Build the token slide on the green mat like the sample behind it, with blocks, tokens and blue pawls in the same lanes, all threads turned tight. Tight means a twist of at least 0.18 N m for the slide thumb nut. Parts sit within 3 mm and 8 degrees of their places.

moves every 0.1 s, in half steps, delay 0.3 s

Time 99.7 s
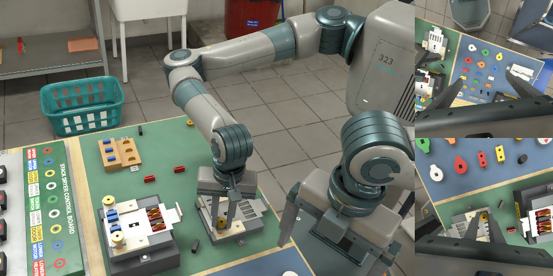C541 R519699394500600500401500515025e492639475 L553645335500600500575500434128e637591331

R504496501500636500500
R504496501500638500500
R504496501500638500500
R504496501500638500500
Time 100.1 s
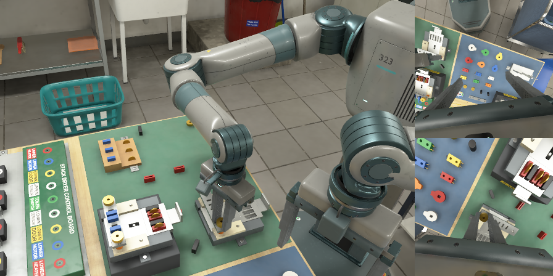C541 R519699394500600500441500580025e493642474 L553645335500600500575500434128e637591331

R504496501500636500500
R504496501500636500500e506514496
R504496501500628500500
R504496501500594500500
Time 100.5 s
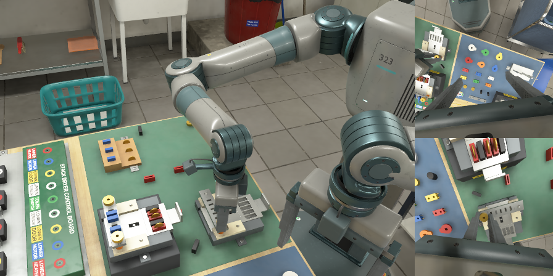C541 R519699394500600500516500599025e494645474 L553645335500600500575500434128e637591331

hold
hold
hold
hold
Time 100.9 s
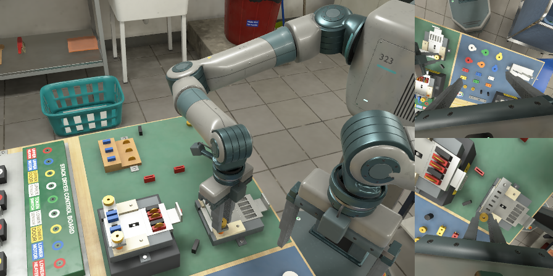C541 R519699394500600500570500571025e494648474 L553645335500600500575500434128e637591331

R504496501500484500510
R504496501500464500500
R504496501499428502500
R502498501500398500500
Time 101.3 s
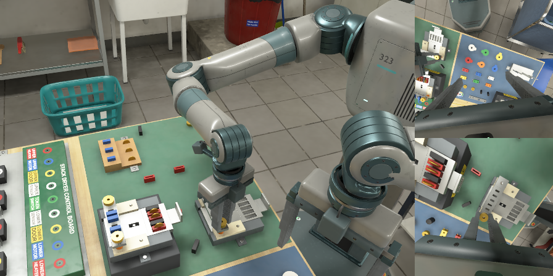C541 R519699394500600500576500565025e495648474 L553645335500600500575500434128e637591331

R502498501500376500500
R500498500500368500500
R502498501500366500500
R502496501500364500500
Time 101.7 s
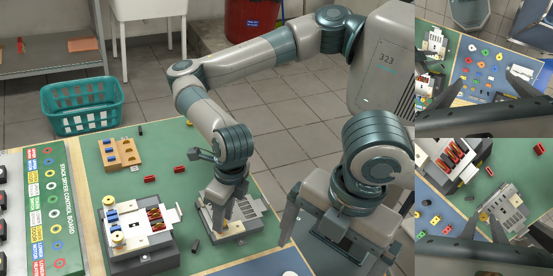C541 R519699394500600500543500590035e494646474 L553645335500600500575500434128e637591331

R501498503500364500500
R502498501500364500500
R502498501500366500500
R502498501500366500500
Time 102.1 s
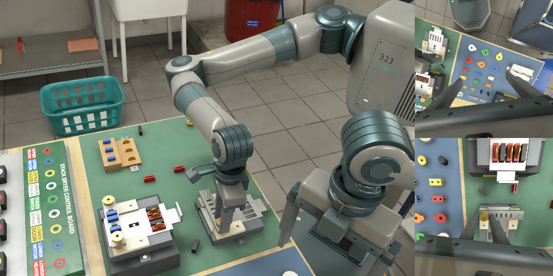C541 R519699394500600500477500597035e493643474 L553645335500600500575500434128e637591331

R501498503500366500500
R502498501500364500500
R502496501500364500500
R502496501500366500500
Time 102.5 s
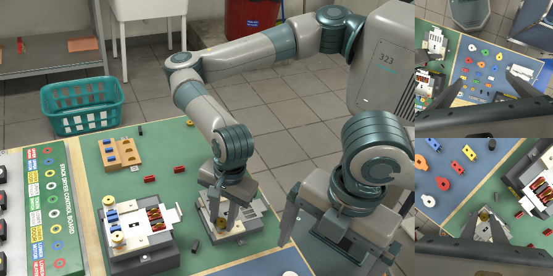C541 R519699394500600500410499545035e493641474 L553645335500600500575500434128e637591331

R502498501501366498500
R502498501501366498500
R502498501500364500500
R502498501500364500500
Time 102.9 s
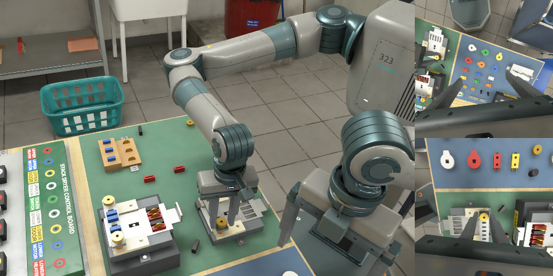C541 R519699394499600500402499478035e492638474 L553645335500600500575500434128e637591331

R504498501500364500500
R504498501500366500500e498484499
R504498501500366500500
R502498501500366500500
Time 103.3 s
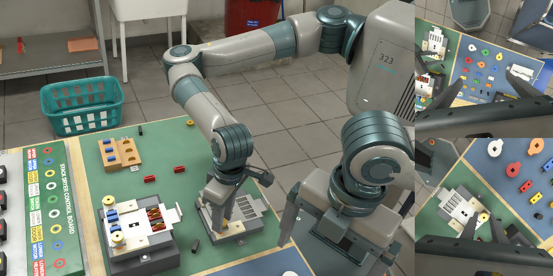C541 R519699394500600500446500416035e491636475 L553645335500600500575500434128e637591331

R502498501500364500500
R502498501500364500500
R502498501500364500500
R502496501500372500500
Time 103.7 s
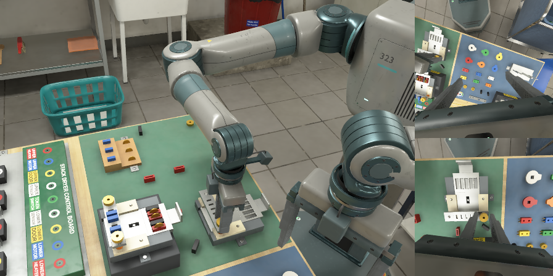C541 R519699394500600500530500405035e491633475 L553645335500600500575500434128e637591331

R501498503500408500500
hold
hold
R502498501
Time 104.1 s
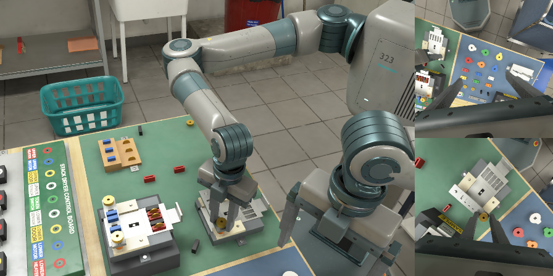C541 R519699394500600500583500444035e491632475 L553645335500600500575500434128e637591331

hold
hold
R502498501499520502466
R502498501499542502500
R504498501500578500500
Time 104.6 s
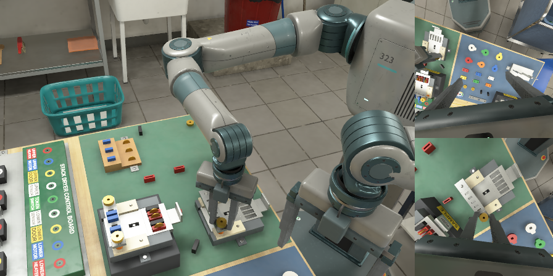C541 R519699394500600500593500464035e491631475 L553645335500600500575500434128e637591331

R504498501500604500500
R504498501500624500500
R504498501500632500500e502508494
R502498501500634500500
